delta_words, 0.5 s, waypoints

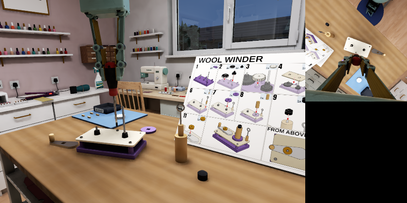R -124 40 594, 0 100 0, -99 0 11, 31. Base. Camera 270, -1 22 98, 100 4 0

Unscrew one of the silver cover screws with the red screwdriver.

R right 1 near 1 cw 2 close 30 B500500500
